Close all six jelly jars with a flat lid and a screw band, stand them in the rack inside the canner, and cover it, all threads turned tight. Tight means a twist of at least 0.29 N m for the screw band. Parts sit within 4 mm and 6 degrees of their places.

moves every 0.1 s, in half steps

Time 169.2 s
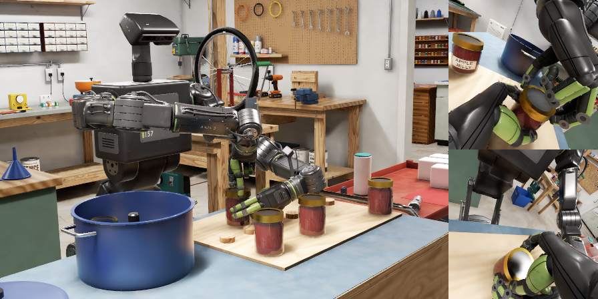C509 R506595646500600499492501600064t515507625i524585625m507586625r491540559l479540553e439535612 L508608645416544532536500593065t516492624i524413626m507413625r490457556l478458551e530584721

R498498502500590500500 L500500506500476500500
R498498502500600500500e430466473 L500500506500472500500
R500498504502596498500r500501499l500501499 L501498508500474500500
R500498504502590498500e460434499 L499498508500476500500
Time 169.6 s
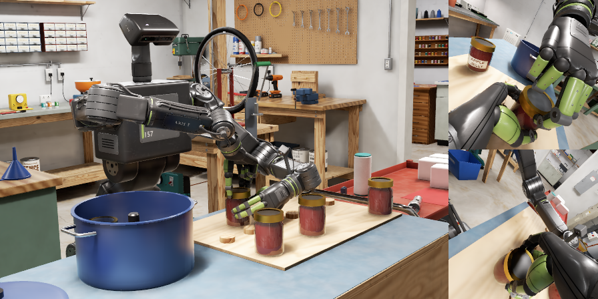C509 R506595646500600499559501581064t515507625i524585625m507586625r490541557l479541552e425528606 L508608645412544516518500598065t515492624i524412626m507412625r490457556l478458551e531590732

R500498504502574498500 L498500506500480502500
R500496504500546498500r500501499l500501499 L498500504500488502500
R502496502500526498500 L500500502500492500500
R502496502502522498500 L498498500500494500500
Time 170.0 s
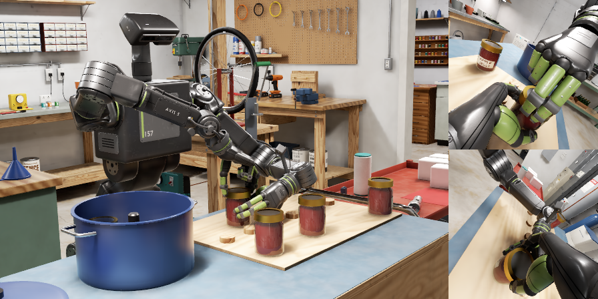C509 R507595647500600499585500552064t515507625i524585625m507586625r490542556l478542551e423515609 L509608646410543507507500600065t516492624i524413626m507413625r490457556l478458551e531592738

R500496502502522498500 L498498500500494500500
R498496502500520500500e516456527
R498496504500520500500 L496500502500496500500
R498498504500520498500t504524498i499489500m499488498r499501500 L494500502500494500500
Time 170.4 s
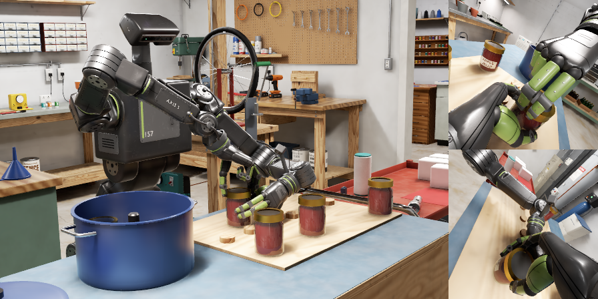C509 R507595647500600499593500538064t514507625i524585625m507586625r490542556l478542551e425505615 L509608646410543503504500600065t515492624i524413626m507413625r490457556l478458551e532593740

R498496504500520498500 L496500502500494500500
R500496502500520498500e530450550 L496500502500494500500
R500496502500522500500e525462544 L496500502500494500500
R496498504502526502500e500504496 L494500502500494500500
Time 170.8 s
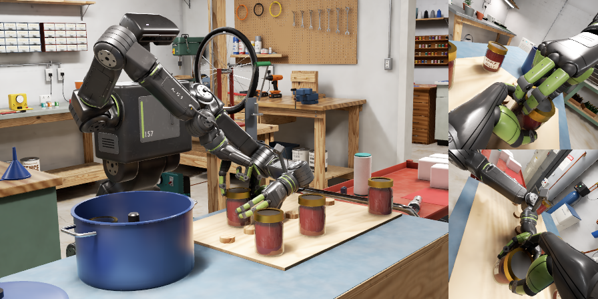C509 R507595647500600499597500523064t515507625i524585626m506586625r489543556l478542551e431494625 L509608646410543499499500600065t515492624i524413626m507413625r490457556l478458551e531594743

R496498504502534500500 L494500502500490500500
R498498500500542496500 L496500500500488500500
R500498500500542496500 L496500500500490500500
R500496502500542498500 L496500502500490500500
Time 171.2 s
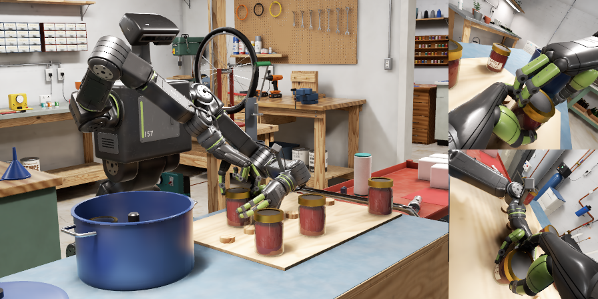C509 R507595647500600499600500496064t515507625i524585626m506586625r489543556l478542551e428502618 L509608646410543493492500600065t515493624i524413626m507413625r490457556l478458551e531595746

R502496502500552500500 L496500504500486500500
R502498502502578498500e543508517 L494500504500478500500e503506534
R502498502502600498500 L494500506500474500500
R502496502500608498500e572540523 L492500507500472500500
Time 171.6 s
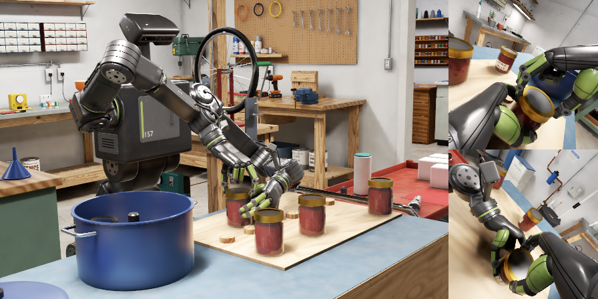C509 R507595647500600500582500443064t515507625i524585626m506586625r489543556l478542551e436504621 L509608646412544479477501597065t515492624i524413626m507413625r490457556l478458551e531596754

R500496500498606498500e567576505 L492502505502474500500
R496498498500598500500 L490502503502480500500
R496498498500586500500 L490502503500484500500t505458491i498522498
R496496500500574500500 L490500503500490500500
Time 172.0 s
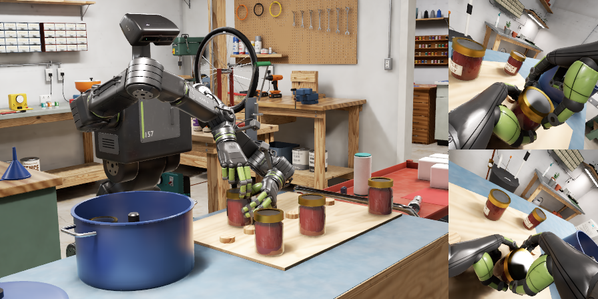C509 R508596646501600500524499403064t515507625i524585626m506586625r489543556l478542551e449515625 L509607646417544465461501592065t515492624i524413625m507413625r490457556l478458551e531597761

R496496502500566500500
R496496500500562500500
R496496498500556500500
R496498498502552500500
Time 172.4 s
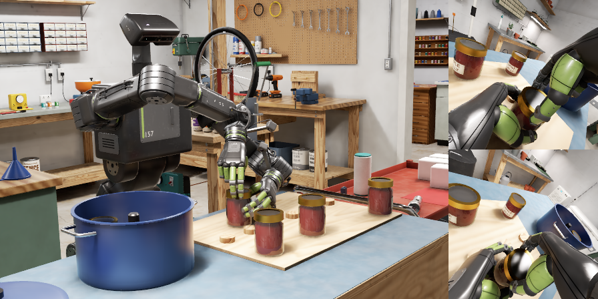C509 R508596646501600499479499402064t513507625i524585626m506586625r489543556l478542551e456519630 L509607646417543464460501592065t515492624i524413626m507413625r490457556l478458551e531597761

R496496500502548502500 L494500500500498500500
R496496500500538502500t510523498i498489499m500486498 L496500500500498500500
R496498500500528500500e510522503
R496498500502516500500t514523498 Lt506458490m499522495
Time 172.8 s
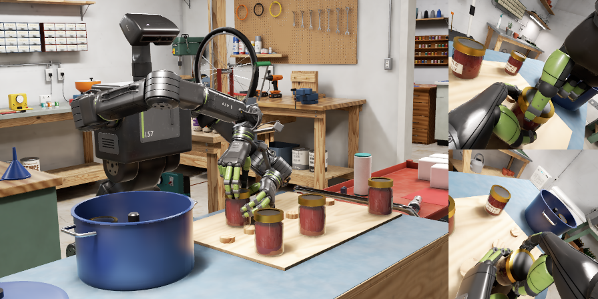C509 R508595646501600499453499412063t509507624i525584626m508587625r489543556l478542551e459523631 L508607647417543465461500592065t514492624i524413626m507412626r490457556l478458551e530597761

R496498500502510500500e502516496
Rt516523498i497490499m498485497
hold
hold
